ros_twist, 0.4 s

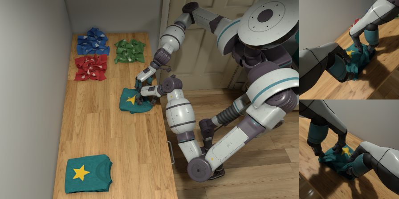R 582 -236 841, 12 23 -97, 97 20 16, 0, tips 17 43 153, 29 61 153, 11 65 156. L 578 -135 857, 8 -3 -100, -92 38 -8, 40, tips 21 -27 153, 30 -88 155, 5 -88 154. Base. Camera 801 720 2019, -17 -59 -79, -98 20 5

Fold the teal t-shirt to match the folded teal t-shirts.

right_twist: {linear: {x: -0.009, y: -0.004, z: -0.001}, angular: {x: -0.39, y: 0.07, z: 0.16}}
right_gripper: {position: 0.000}
right_thumb: {thumb_x: 0.000, thumb_y: 0.000, thumb_z: 0.000}
right_index: {index_x: 0.000, index_y: 0.000, index_z: 0.000}
right_middle: {middle_x: 0.000, middle_y: 0.000, middle_z: 0.000}
left_twist: {linear: {x: -0.008, y: 0.043, z: 0.067}, angular: {x: 0.04, y: 0.12, z: -0.03}}
left_gripper: {position: 0.041}
left_thumb: {thumb_x: 0.000, thumb_y: 0.000, thumb_z: 0.000}
left_index: {index_x: 0.000, index_y: 0.000, index_z: 0.000}
left_middle: {middle_x: 0.000, middle_y: 0.000, middle_z: 0.000}
cmd_vel: {linear: {x: 0.000, y: 0.000}, angular: {z: 0.000}}
